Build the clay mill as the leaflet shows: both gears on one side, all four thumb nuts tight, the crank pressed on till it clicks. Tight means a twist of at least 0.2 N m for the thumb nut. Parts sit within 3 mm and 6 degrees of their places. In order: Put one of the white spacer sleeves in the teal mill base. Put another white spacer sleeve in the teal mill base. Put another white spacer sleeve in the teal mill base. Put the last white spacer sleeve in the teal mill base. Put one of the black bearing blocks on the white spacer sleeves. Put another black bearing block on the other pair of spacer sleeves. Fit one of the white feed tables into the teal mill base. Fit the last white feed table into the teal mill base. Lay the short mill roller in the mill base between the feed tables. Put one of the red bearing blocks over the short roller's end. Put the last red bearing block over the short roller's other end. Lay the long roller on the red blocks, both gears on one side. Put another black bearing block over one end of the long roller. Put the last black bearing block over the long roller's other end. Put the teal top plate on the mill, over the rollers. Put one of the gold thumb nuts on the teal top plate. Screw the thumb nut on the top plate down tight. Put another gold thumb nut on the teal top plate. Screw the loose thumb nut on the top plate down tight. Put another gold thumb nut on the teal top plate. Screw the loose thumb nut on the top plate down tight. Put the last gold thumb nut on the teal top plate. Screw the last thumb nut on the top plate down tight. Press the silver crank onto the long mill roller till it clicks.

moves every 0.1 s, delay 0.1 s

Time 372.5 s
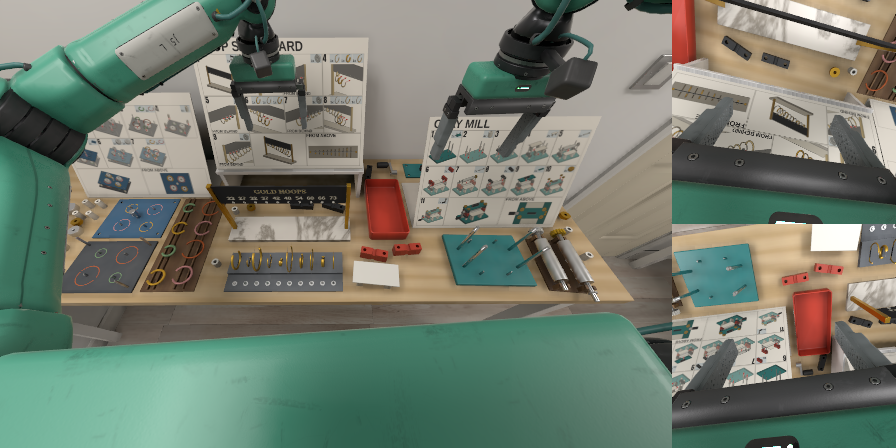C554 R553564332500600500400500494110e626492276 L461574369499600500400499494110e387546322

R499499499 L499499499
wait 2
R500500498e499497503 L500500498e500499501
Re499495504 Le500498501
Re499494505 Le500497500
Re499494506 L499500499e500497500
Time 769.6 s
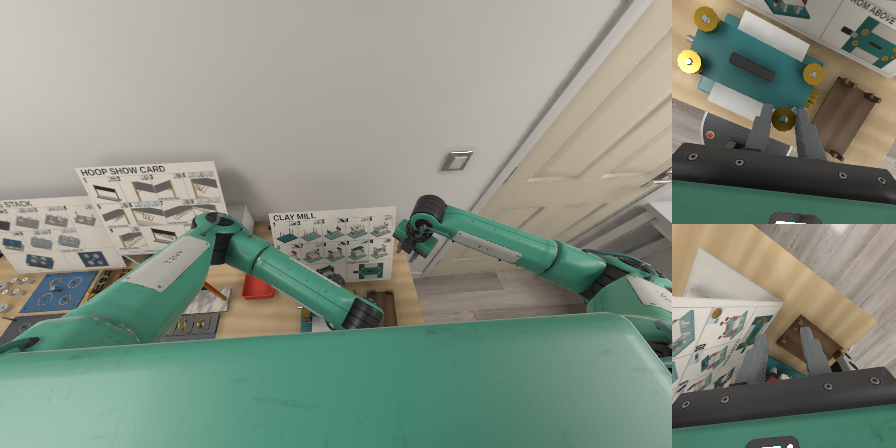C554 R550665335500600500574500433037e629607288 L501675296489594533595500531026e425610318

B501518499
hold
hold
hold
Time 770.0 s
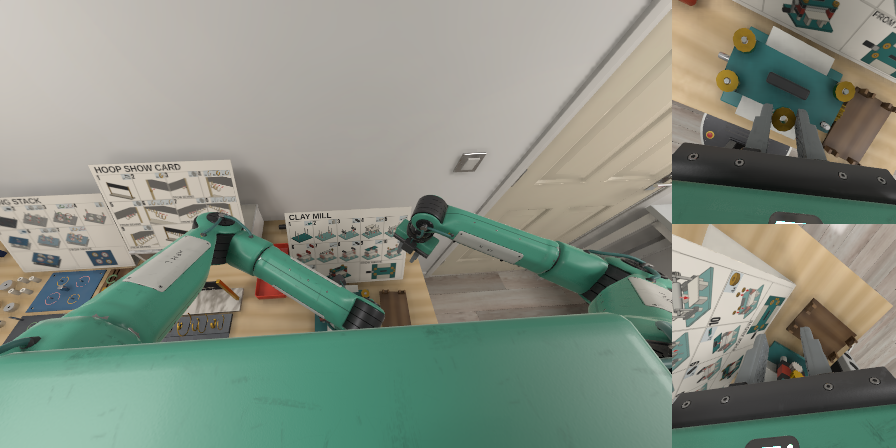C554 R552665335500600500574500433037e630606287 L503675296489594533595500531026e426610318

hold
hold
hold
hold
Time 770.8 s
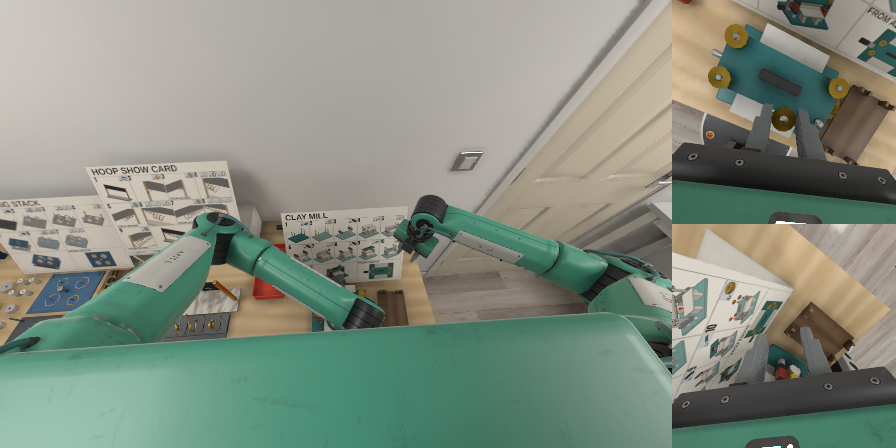C554 R551665335500600500574500433037e631606287 L503675296489594533595500532026e427610318

L508499499502490501500e519500500
L517499500504481502500e536500500
L527499500506473504500e546509492
L530499499507470505500
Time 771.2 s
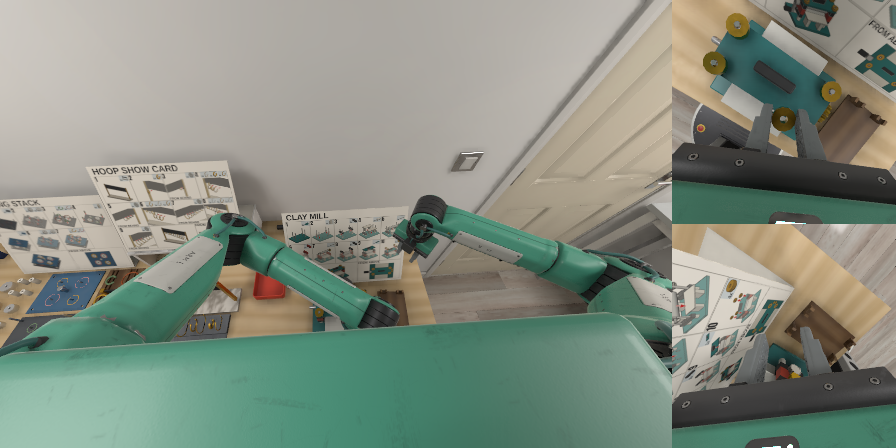C554 R552665335500600500574500433037e631606287 L510675297478591534584500554026e440612316

L526499498506474504500
L516500498504482503500
L506500499
L500499499501498500500
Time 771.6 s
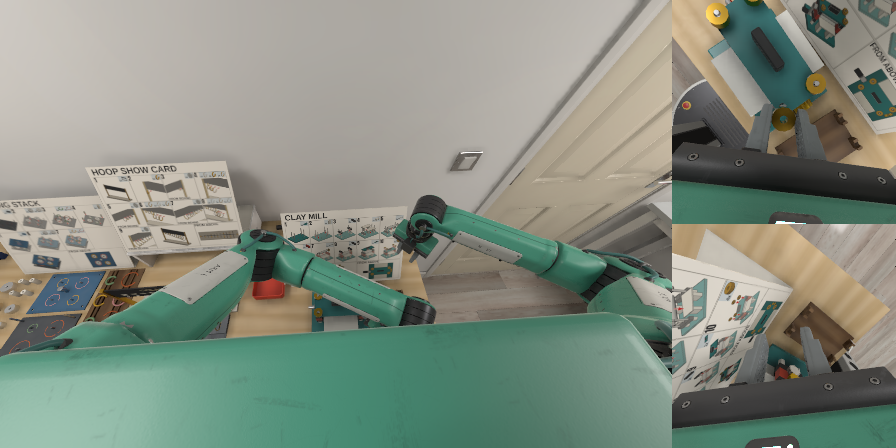C554 R551665335500600500574500433037e630606287 L517675296464588531566500575026e451617311

hold
hold
L494504503500501500500
L489508507
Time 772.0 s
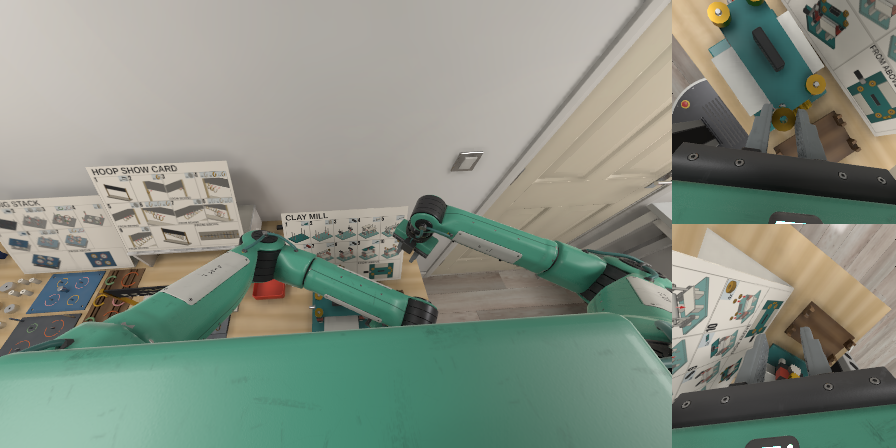C554 R551665335500600500574500433037e631606287 L517676297464588532566500575026e450617311

L491508506501501499500
L495506501
L498506499
L500506499
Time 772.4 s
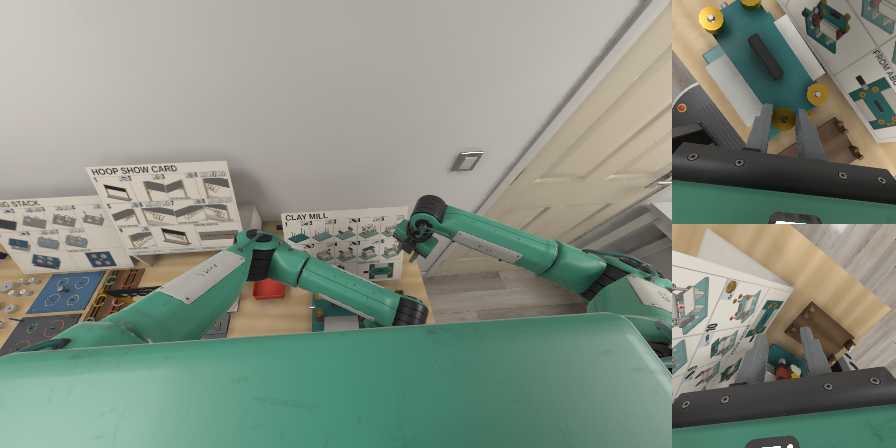C554 R551665335500600500574500433037e631606287 L515679299465588533567499574026e448617311

hold
hold
hold
L500504500
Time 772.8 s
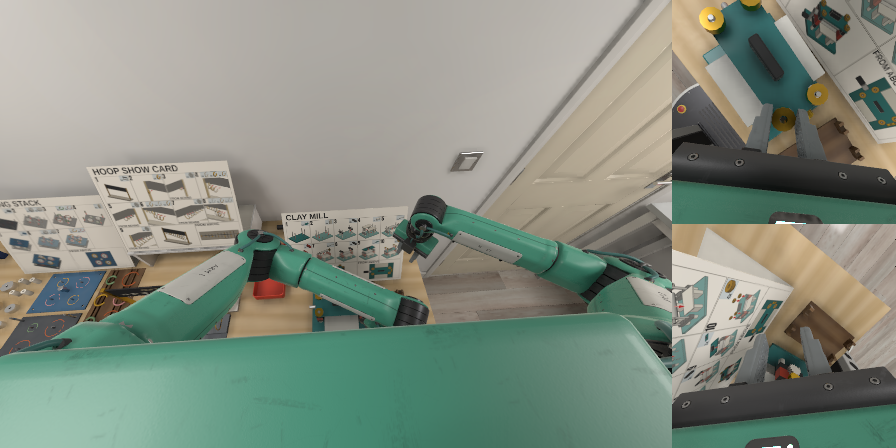C554 R552665335500600500574500433037e631606288 L515679299464587533567499574026e449618311

L499503501
L498503501
L497503500
L497503499500500500500
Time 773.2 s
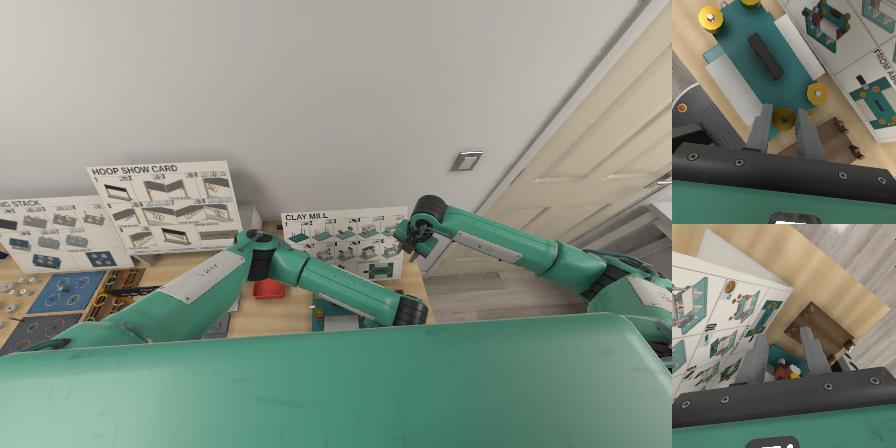C554 R551665335500600500574500433037e631606288 L515679299465588533567499574026e448617312

L498503497
hold
L500503497
hold
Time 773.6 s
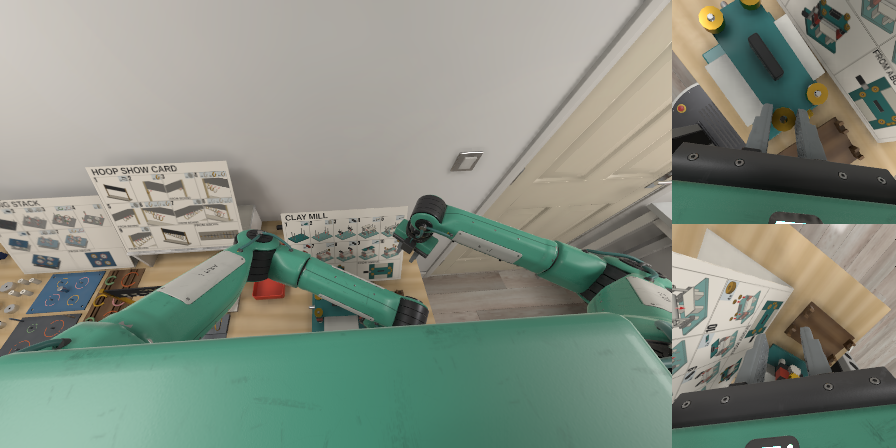C554 R551665335500600500574500433037e631606287 L515679298464587533567499574026e449618311

L501503498
L500502501
hold
L498498501
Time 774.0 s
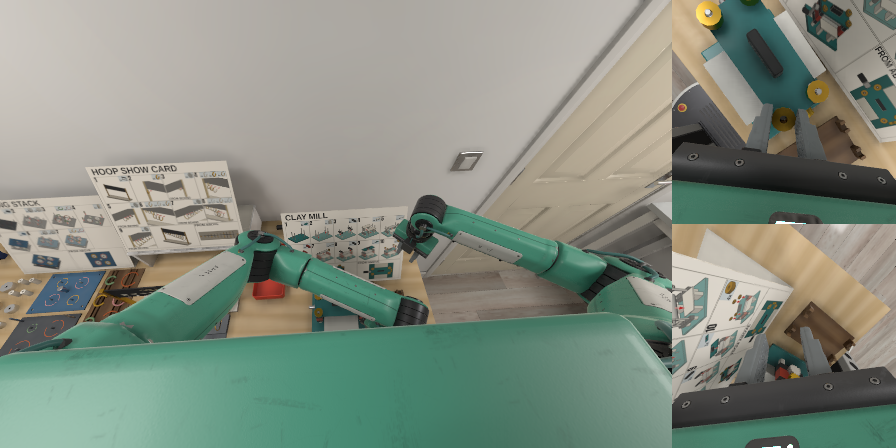C554 R551665335500600500574500433037e631606287 L515680299465588532567500574026e449618311

L497498501
L497499500
L498499499
L498500499
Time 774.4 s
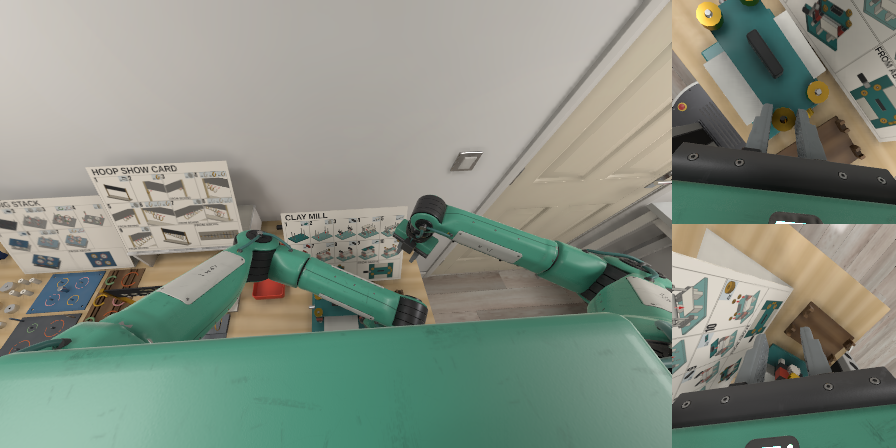C554 R551665335500600500574500433037e630606287 L515679299465588532567499574026e448618311

L498502499
hold
hold
hold
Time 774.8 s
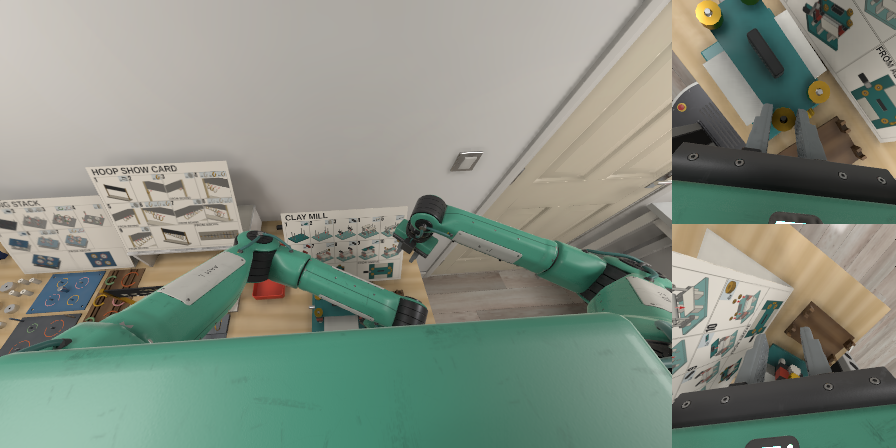C554 R551665335500600500574500433037e630606287 L515680299465588532567499574026e448618311

L499503499
L499505499500500500515
L499504499500500500512
hold
hold
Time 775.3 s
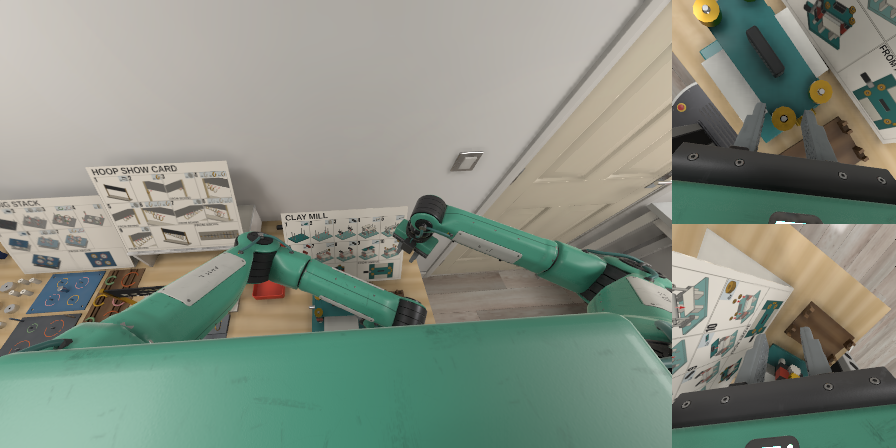C554 R551665335500600500574500433037e631606287 L515682299465588532567500574038e448619310

L500499499499500499500
L500500498496500495500
L500501498492500490500
L500501498489500488500
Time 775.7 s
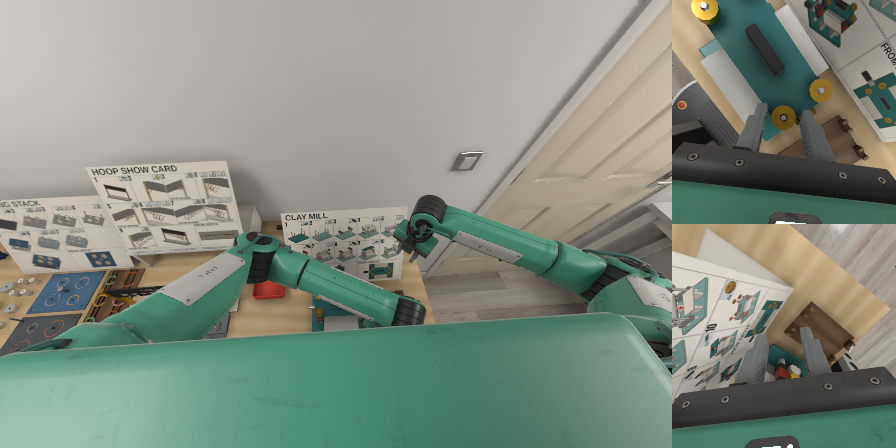C554 R551665335500600500574500433037e630606287 L515682298471592527567499574038e444619311

L500501498488500487500
L500500498488500486500
L501500498489500486500
L501499498489500487500
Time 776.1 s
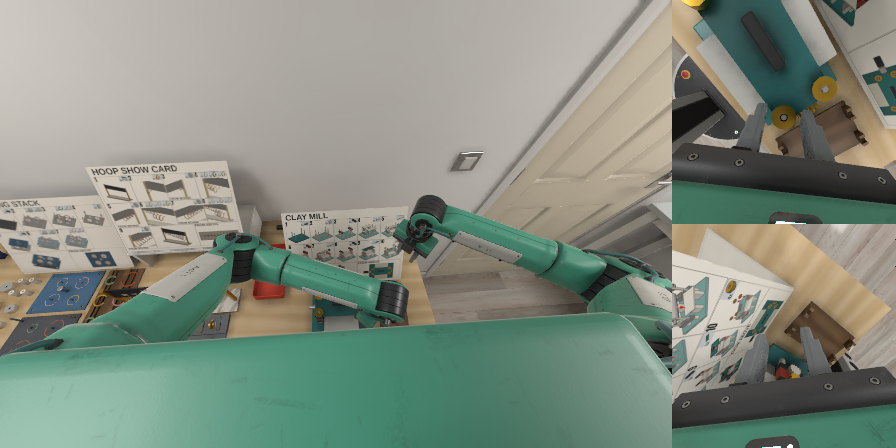C554 R552665335500600500574500433037e631606287 L516683298490599510567499575038e432621310

L501499498490500489462
L500499498494500493500
hold
hold
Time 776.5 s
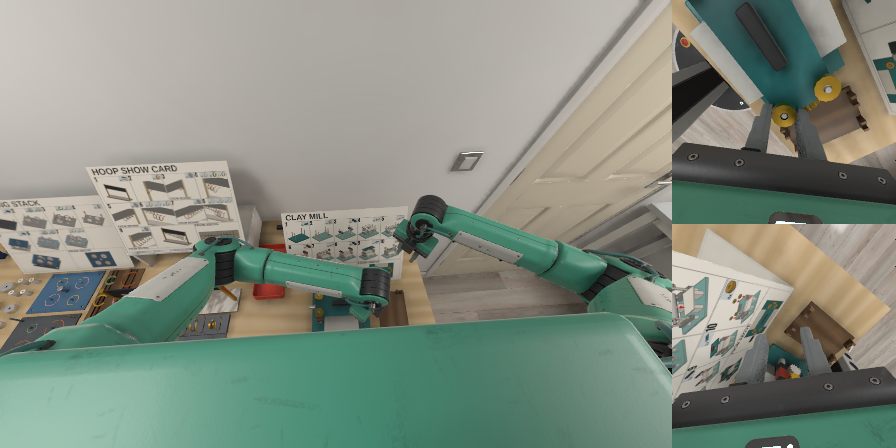C554 R552665335500600500574500433037e631606287 L517683297500600501567499575026e425622309

hold
L500501499
L499502499500504500500
L500502499500523500500e504487512
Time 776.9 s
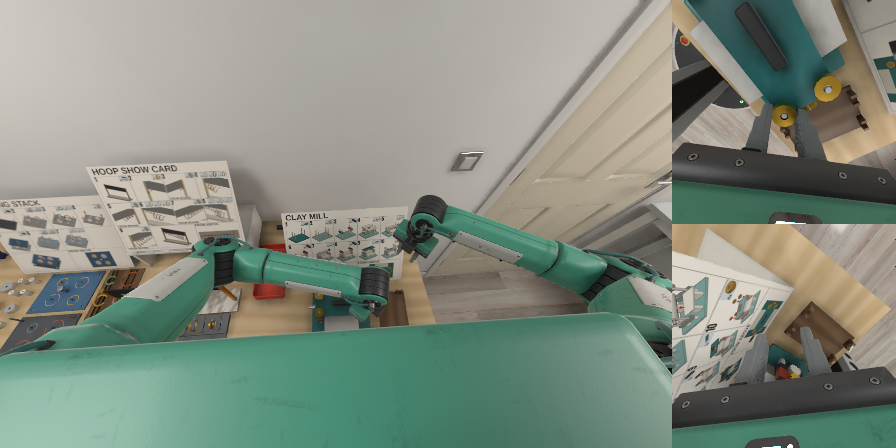C554 R552665335500600500574500433037e631606287 L517683297500600501567499574026e425621309

L500502499501544500500
L500502499501555500500
L500502499501557500500
L500502499501557500500e511470519
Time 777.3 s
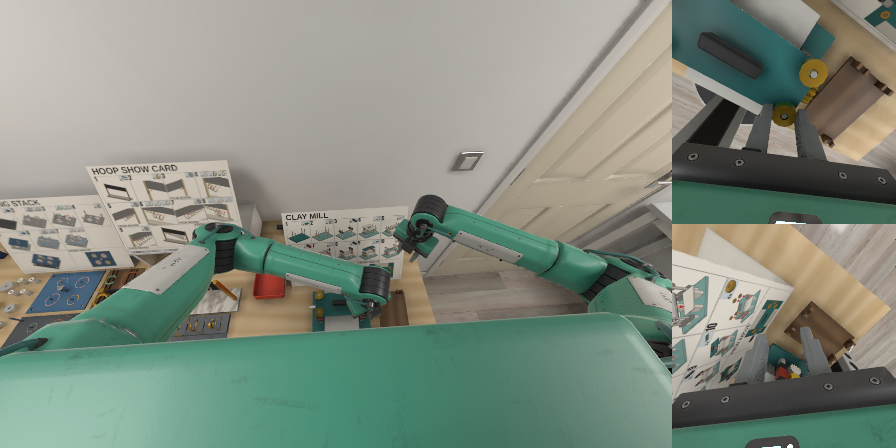C554 R552665335500600500574500433037e631606287 L517682297500600500598500521026e428611317

L500502499501557500500
L501502499501557500500
L501502499501557499500
L501502499501557499500
